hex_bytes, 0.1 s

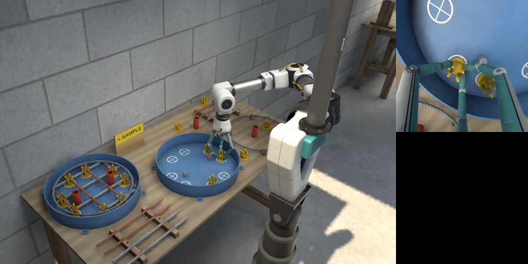R 136 1051 1317, 0 100 -1, -74 1 67, 17, tips 0 -27 201, 8 5 199, -7 5 199. Base. Camera 1073, 2 57 82, 100 -4 0

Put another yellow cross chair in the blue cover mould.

800800800800800800FC3800800800800800800800800800800800800
